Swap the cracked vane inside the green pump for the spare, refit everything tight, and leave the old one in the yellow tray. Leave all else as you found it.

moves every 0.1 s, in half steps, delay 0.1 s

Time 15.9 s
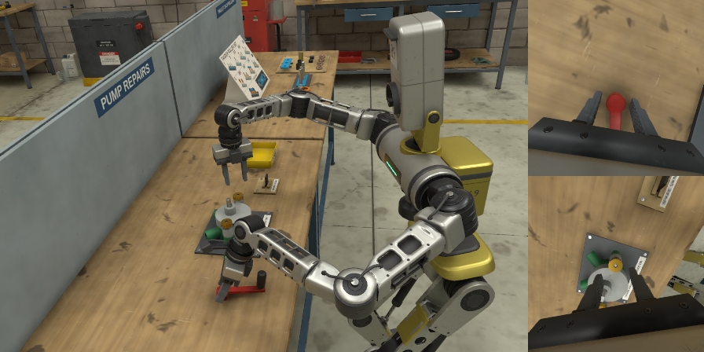C531 R464682550500600501594500533045e515641598 L454713466455589499505503600050e533675420

L498512500501500512500
L492516499500500506500
L494512500
hold
hold
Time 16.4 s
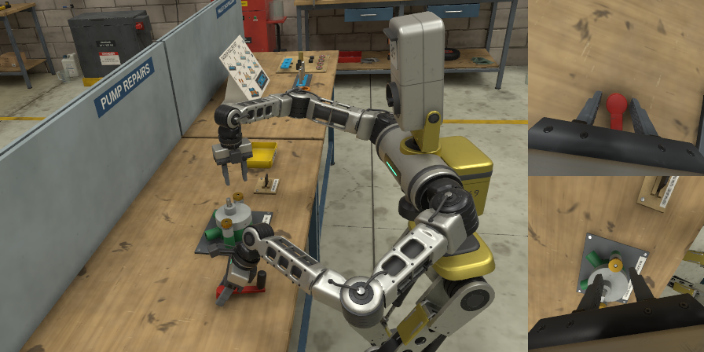C531 R464682550500600501594500533045e515641598 L454716466447585500505503600050e536678417

L500500500500500500460
L500500500500500500460
L500500500500500500460
L500500500500500500490
L500500500500500500490
L500500500500500500490
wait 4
R500518500
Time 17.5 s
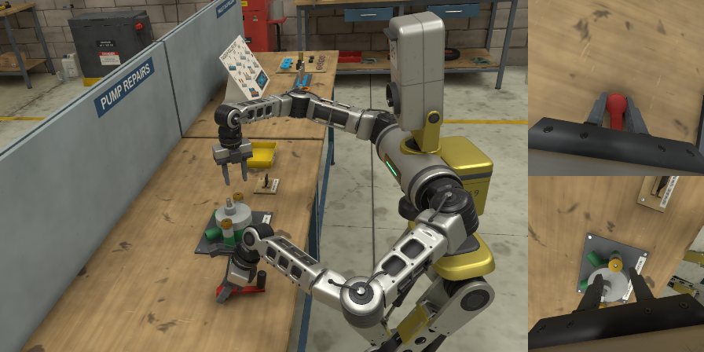C531 R464682550500600501594500533045e515641598 L454716466447585500505503600031e536678417

R500538498500500500497
R498552498
R498556498
R500550498
R500538500
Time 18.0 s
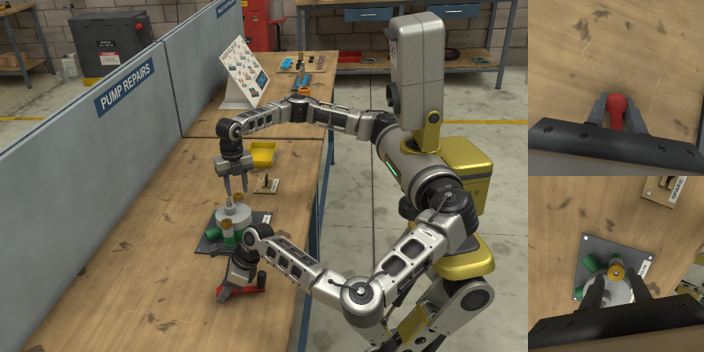C531 R464693550500600501594499533042e515645599 L454716466447585500505503600031e536678417

R500520500
hold
hold
R500500500498500500460
R500500500498500500460
R500500500500500500464
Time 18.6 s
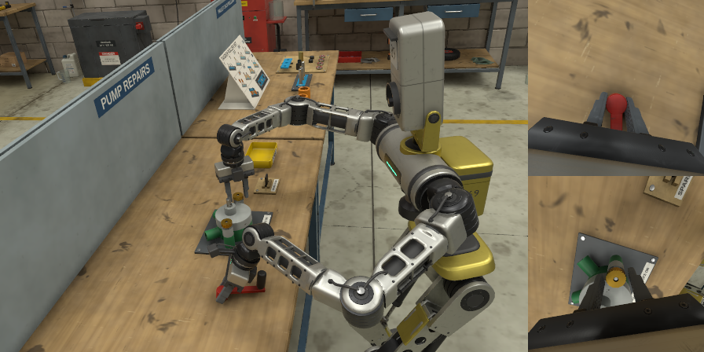C531 R464697550500600500594500533031e515648600 L454716466447585500505503600031e536678417

hold
hold
hold
R500500500500454500500
R500500500500408500500
R500500500500390500500
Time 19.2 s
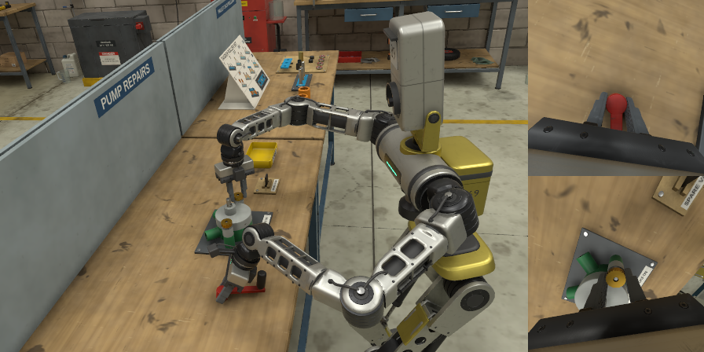C531 R464697550500600500579500562031e515648600 L454716466447585500505503600031e536678417

R500500500500388500500
R500500500500388500500e500498500
R500500500500388500500
R500500500500388500500
R500500500500388500500
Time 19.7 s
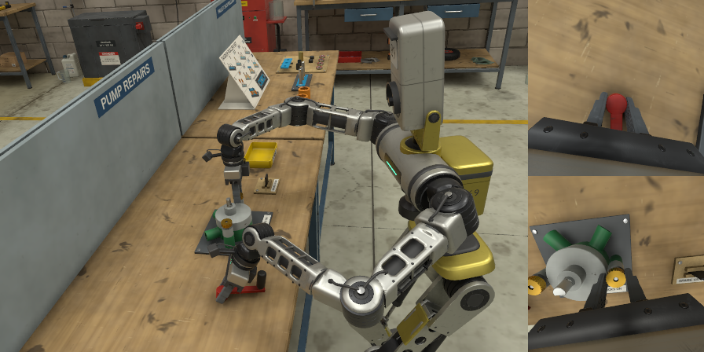C531 R464697550500600500497500600031e515648600 L454716466447585500505503600031e536678417

R500500498500388500500
R500500498500388500500
R500500498500388500500
R500500498500388500500
R500500498500388500500
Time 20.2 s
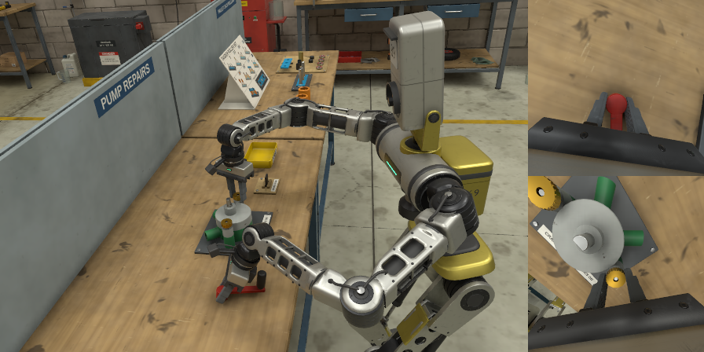C531 R464697550500600500412500548031e515650600 L454716466447585500505503600031e536678417

R500500498500388500500
R500500498500388500500
R500500498500388500500
R500500498500388500500e500494498
R500500498500388500500
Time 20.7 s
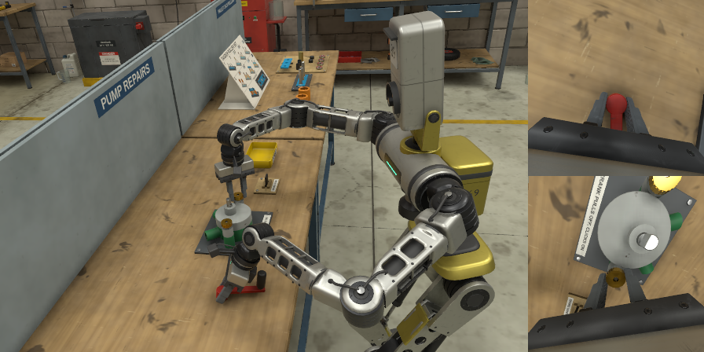C531 R464697550500600500414500449031e515651600 L454716466447585500505503600031e536678417

R500500498500388500500
R500500498500388500500
R500500498500388500500
R500500498500388500500
R500500498500388500500
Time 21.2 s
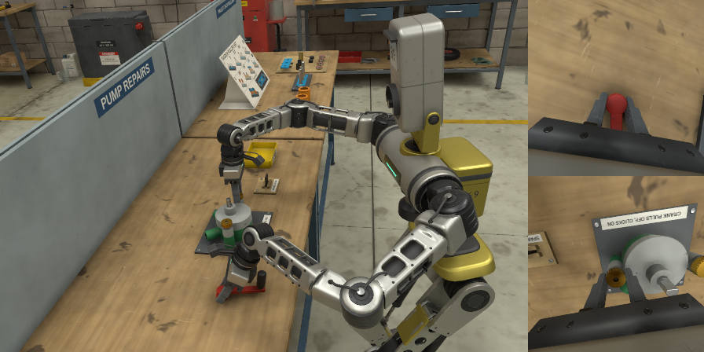C531 R464697550500600500511500401031e515651600 L454716466447585500505503600031e536678417

R500500500500396500510
R500500500500434500508
R500500500500476500500
R500500500500496500500
R500500500500508500500
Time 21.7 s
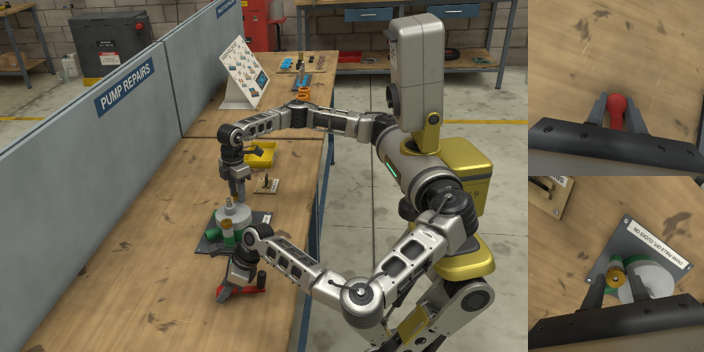C531 R464697550500600500558500418039e515651600 L454716466447585500505503600031e536678417

R500500500500546500500
R500500500500588500500
R500500502500608500500e500490500
R500500502500612500500
R500500500500612500500
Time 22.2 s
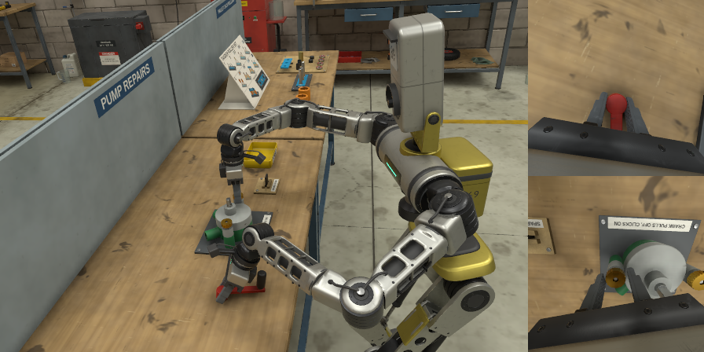C531 R464697550500600500487500401039e515650600 L454716466447585500505503600031e536678417

R500500500500612500500
R500500500500612500500
R500500500500612500500
R500500500500612500500
R500500500500610500500
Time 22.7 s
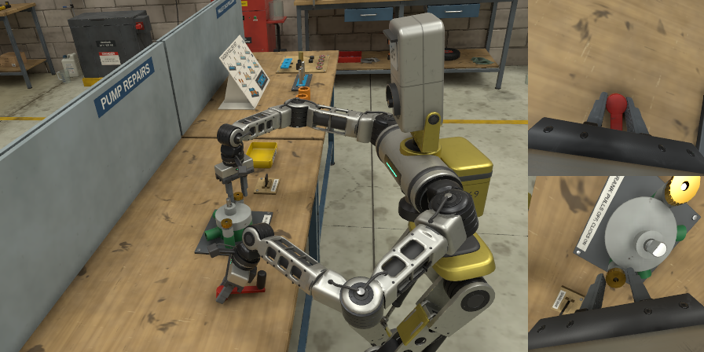C531 R464697550500600500408500461039e515650600 L454716466447585500505503600031e536678417

R500500500500610500500
R500500500500612500500
R500500500500612500500
R500500500500612500500
R500500500500612500500e502492502
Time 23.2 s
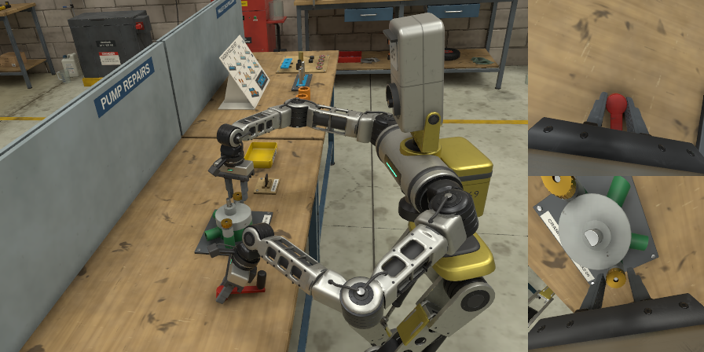C531 R464697550500600500420500560039e515650600 L454716466447585500505503600031e536678417

R500500500500612502500
R500498500500612502500
R500500500500612500500
R500500500500612500500
R500500500500610500500
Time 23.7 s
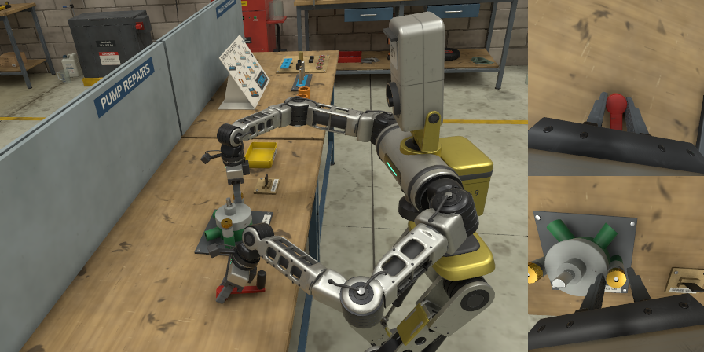C531 R464697550500600500511500599039e515649600 L454716466447585500505503600031e536678417

R500500500500610500500
R500500500500612500500
R500500500500612500500e502490500
R500500500500612500500
R500500498498612500500
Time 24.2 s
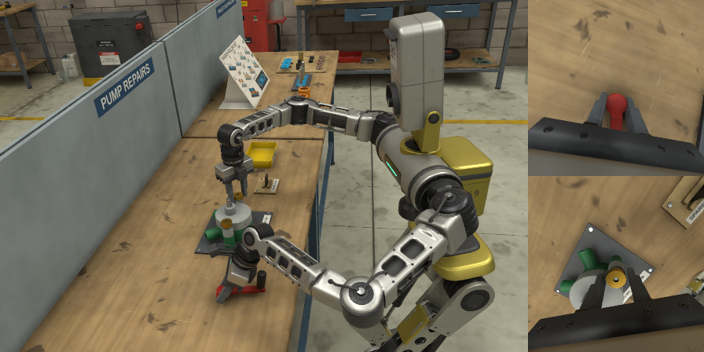C531 R464697550500600500586500550039e515648600 L454716466447585500505503600031e536678417

R500500500498612500500
R500500500500612500500
R500500500500604500500
R500500500500566500500
hold
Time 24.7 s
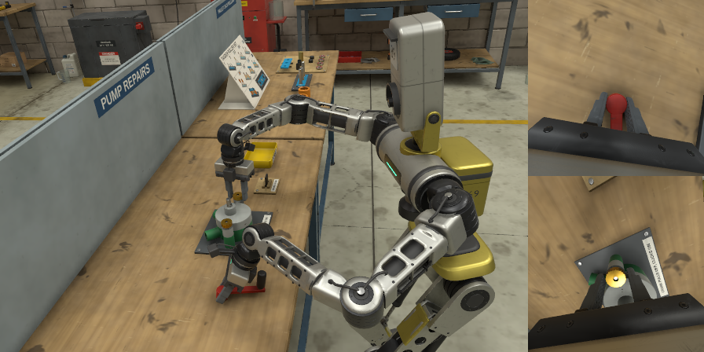C531 R464697550499600500589501454039e515647600 L454716466447585500505503600031e536678417

hold
R500500500500500498461
hold
hold
hold
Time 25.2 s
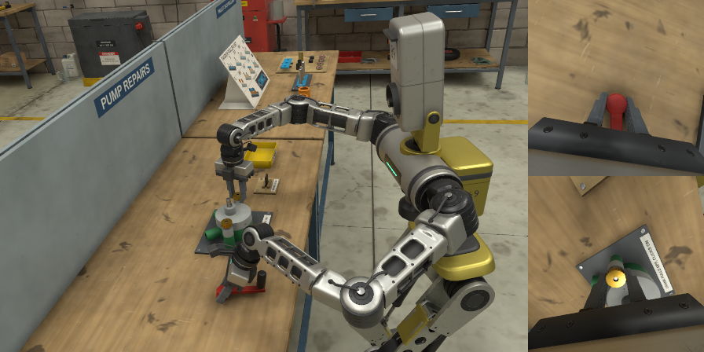C531 R464697550500600500588500452031e515647600 L454716466447585500505503600031e536678417

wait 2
R500500500500454500500
R500500500500406500500
R500500500500388500500
R500500500500390500500
R500500500500390500500
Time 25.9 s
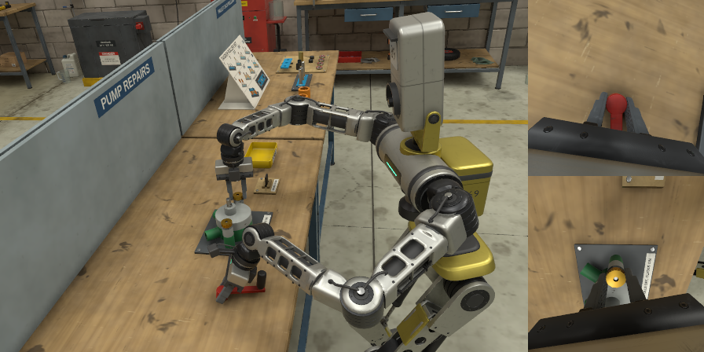C531 R464697550500600500599500515031e515648600 L454716466447585500505503600031e536678417

R500500500500388500500
R500500500500388500500e500498500
R500500500500388500500
R500500500500388500500
R500500500500388500500
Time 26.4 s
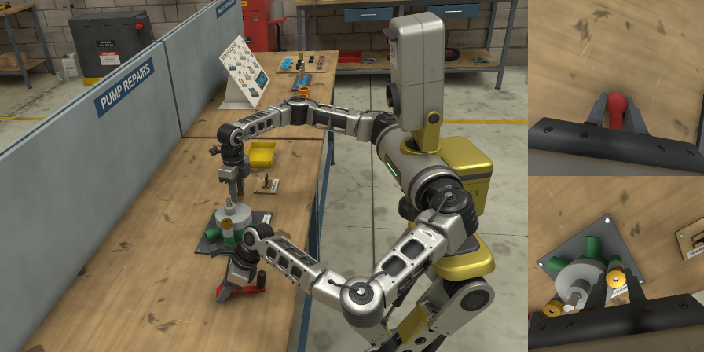C531 R464697550500600500537500593031e515648600 L454716466447585500505503600031e536678417

R500500500500388500500
R500500500500388500500
R500500498500388500500
R500500498500388500500
R500500498500388500500
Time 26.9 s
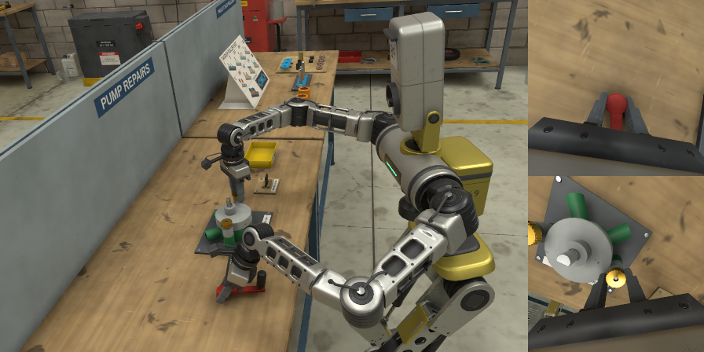C531 R464697550500600500431500573031e515650600 L454716466447585500505503600031e536678417

R500500498500388500500
R500500498500388500500e500498500
R500500498500388500500
R500500498500388500500
R500500498500388500500
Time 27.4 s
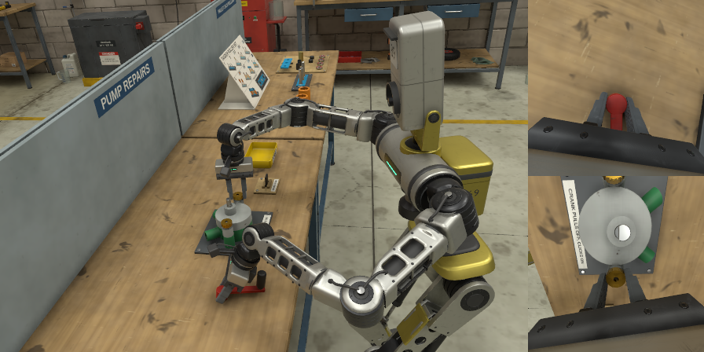C531 R464697550500600500403500478031e515650600 L454716466447585500505503600031e536678417

R500500498500388500500
R500500498500388500500
R500500498500388500500
R500500498500388500500
R500500498500388500500
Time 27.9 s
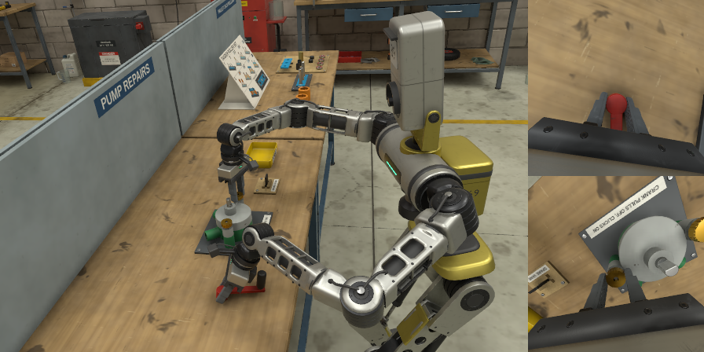C531 R464697550500600500460500408031e515651600 L454716466447585500505503600031e536678417

R500500498500388500500
R500500498500388500500e500494498
R500500500500394500510
R500500500500434500508
R500500500500476500500
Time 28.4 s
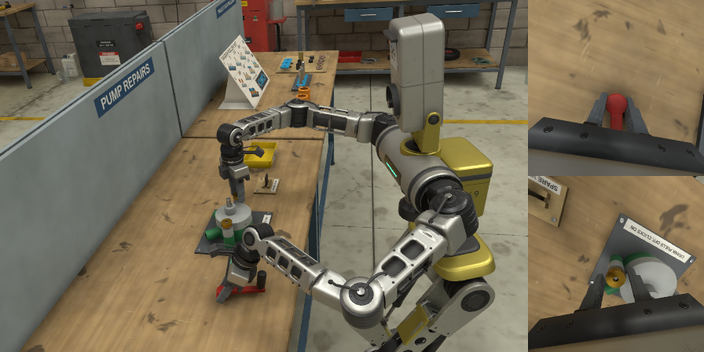C531 R464696550500600500556500417039e515650600 L454716466447585500505503600031e536678417

hold
R500500500500508500500
R500500500500548500500
R500500500500588500500
R500500500500608500500
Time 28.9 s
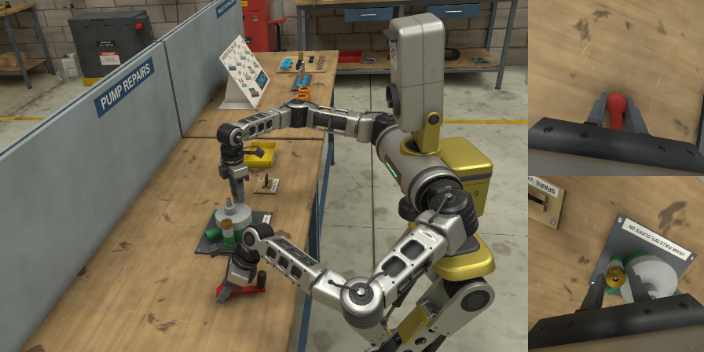C531 R464696550500600500528500404039e515650600 L454716466447585500505503600031e536678417

R500500500500612500500
R500500500500612500500
R500500500500612500500
R500500502500612500500
R500500502500610500500
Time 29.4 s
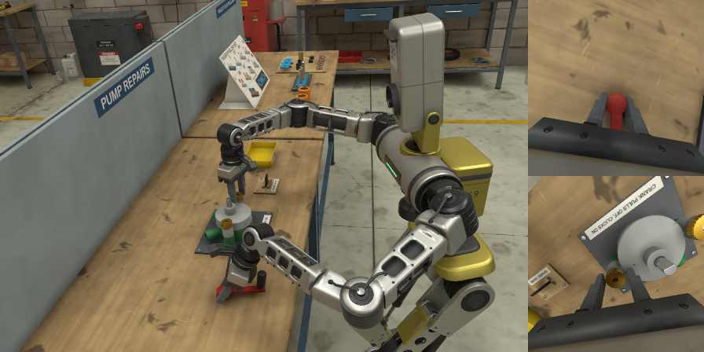C531 R464697550500600500431500427039e515650600 L454716466447585500505503600031e536678417

R500500500500610500500
R500500498500612500500e500494500
R500500500500612500500
R500500500500612500500
R500502500500612500500
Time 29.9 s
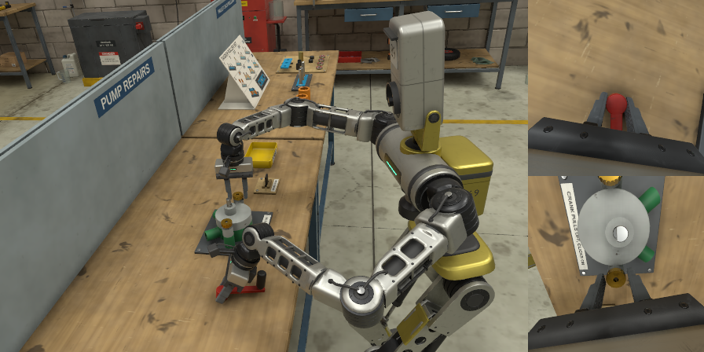C531 R464696550500600500401500512039e515649600 L454716466447585500505503600031e536678417

R500500500500612500500
R500500500500612500500
R500500500500612500500e502490500
R500500500500612500500
R500498500500610500500
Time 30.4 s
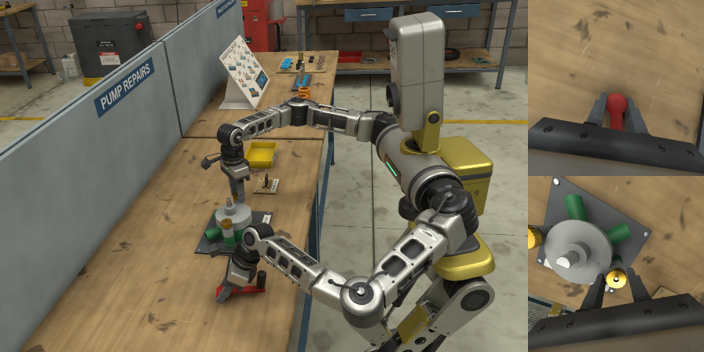C531 R464697550500600500460500592039e515649600 L454716466447585500505503600031e536678417

R500500500500610500500
R500500500500612500500
R500500500500612500500
R500500500500612500500
R500500500500612500500
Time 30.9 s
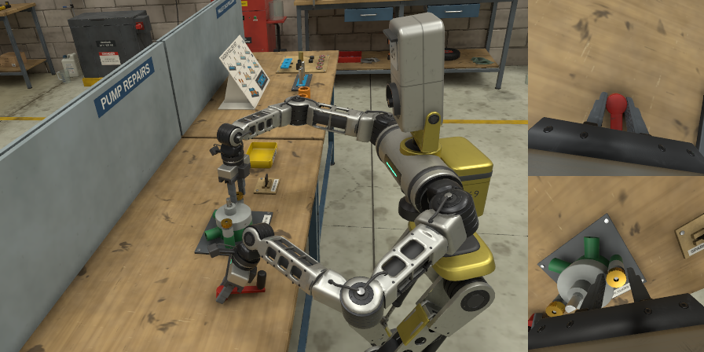C531 R464697550500600500558500581039e515648600 L454716466447585500505503600031e536678417

R500500500500612500500
R500500500500612500500
R500500500500612500500
R500500500500612500500e500488498
R500500500500604500500
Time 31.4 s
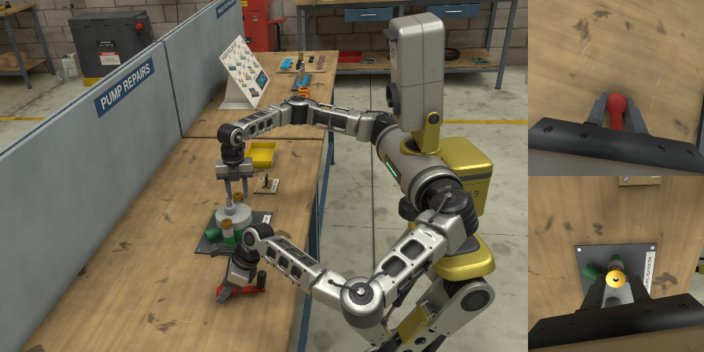C531 R464697550500600500600500490039e515648600 L454716466447585500505503600031e536678417

R500500500500564500500
R500500500500524500500
hold
R500500500500500500461
hold
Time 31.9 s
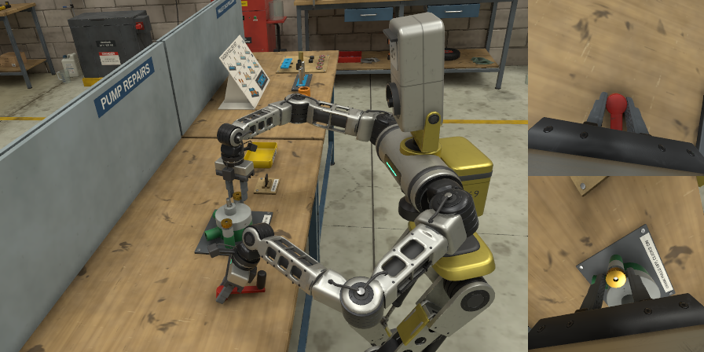C531 R464697550500600500588501452033e515646600 L454716466447585500505503600031e536678417

hold
hold
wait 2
R500500500500452500500
R500500500500406500500
R500500500500390500500
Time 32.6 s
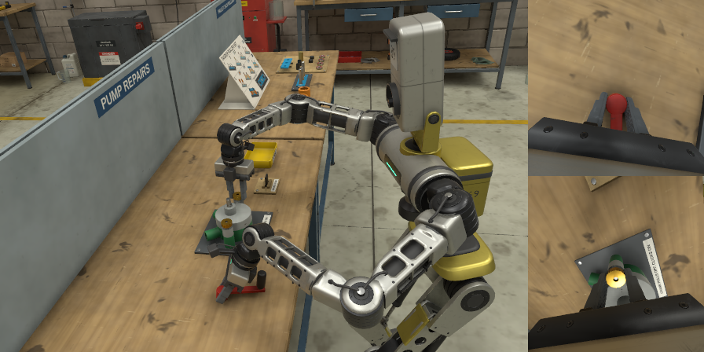C531 R464697550500600500599501485030e515647600 L454716466447585500505503600031e536678417

R500500500500390500500
R500500500500388500500
R500500500500388500500
R500500500500388500500
R500500500500388500500
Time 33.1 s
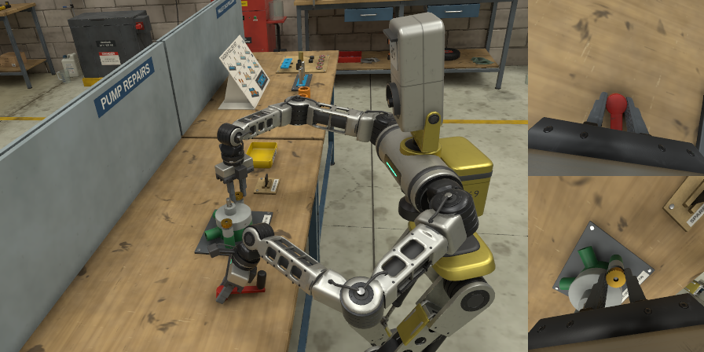C531 R464696550500600500564500577030e515648600 L454716466447585500505503600031e536678417

R500500500500388500500
R500500500500388500500
R500500500500388500500
R498500500500388500500e500494498
R498500500500388500500
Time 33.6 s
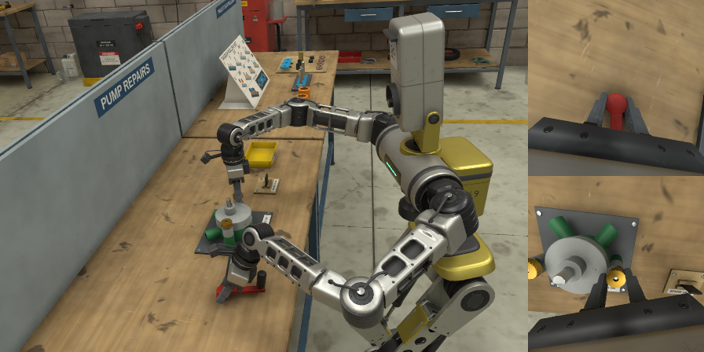C531 R464696550500600500466500594030e515649600 L454716466447585500505503600031e536678417

R498500498500388502500
R500500498500388502500
R500500498500388500500
R500500498500388500500
R500500498500388500500
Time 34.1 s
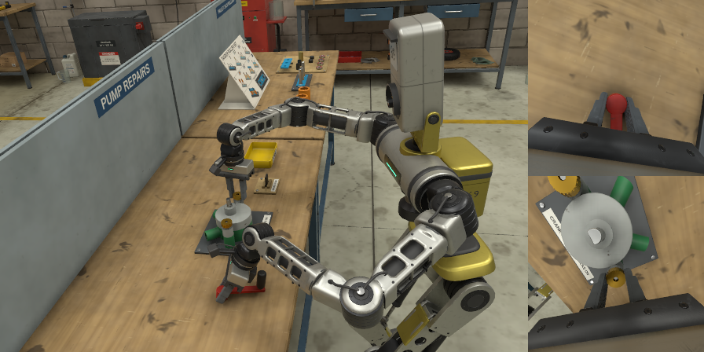C531 R464696550500600500402500518030e515649600 L454716466447585500505503600031e536678417

R500500498500388500500
R500500498500388500500
R500500498500388500500
R500500498500388500500
R500500498500388500500
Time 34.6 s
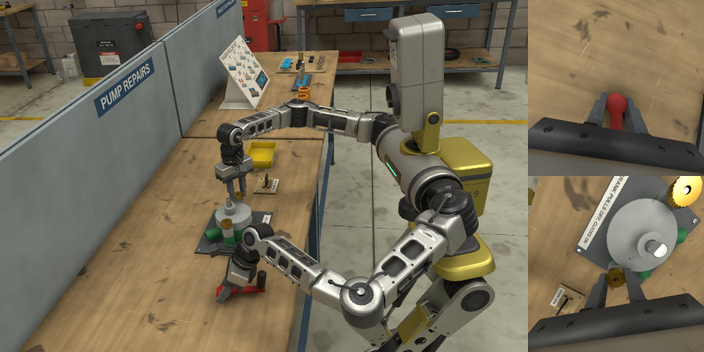C531 R464696550500600500427500432030e515650600 L454716466447585500505503600031e536678417

R500500498500388500500e502496502
R500500498498388500500
R500500498498388500500
R500500498500388500500
R500500498500394500510
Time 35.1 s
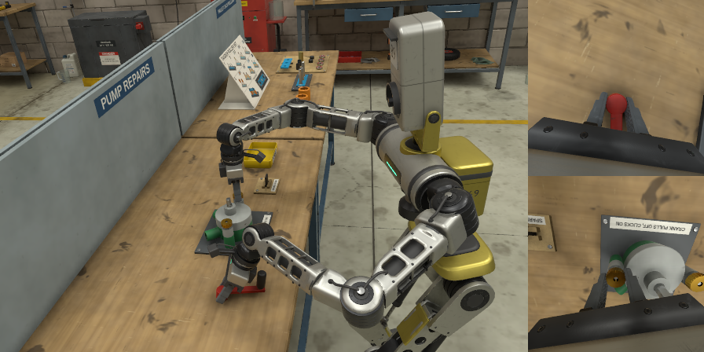C531 R464696550500600500522500402030e514650600 L454716466447585500505503600031e536678417

R500500500498434500509
R500500502500484500500
R500500502500542500500
R500500500500588500500
R500500500500608500500
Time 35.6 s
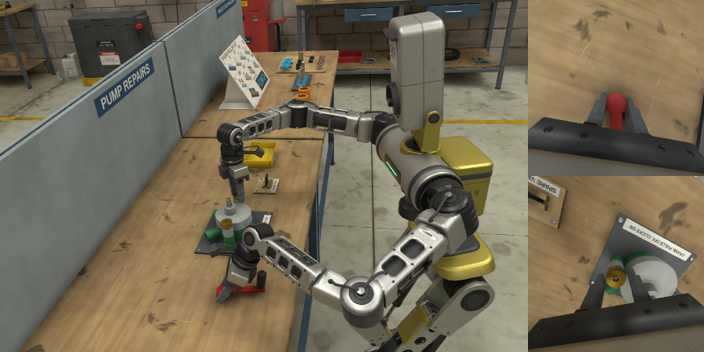C531 R464696550500600500538500408039e514651600 L454716466447585500505503600031e536678417

R500500500500612500500
R500500500500612500500e502494502
R500500500500612500500
R500498500500612500500
R500500500500612500500
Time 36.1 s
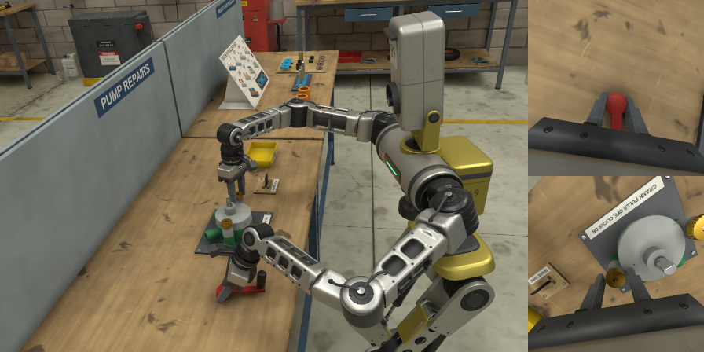C531 R464696550500600500440500420039e515650600 L454716466447585500505503600031e536678417

R500500500500612500500
R500500500500612500500
R500500500500612500500
R500500500500610500500e502490500
R500500500500610500500
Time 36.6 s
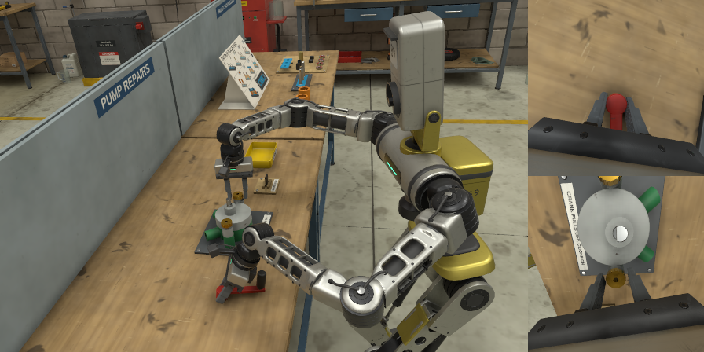C531 R464696550500600500402500521039e515649600 L454716466447585500505503600031e536678417

R500500500500612500500
R500500500500612500500
R500500500500612500500
R500500500500612500500
R500500500500612500500
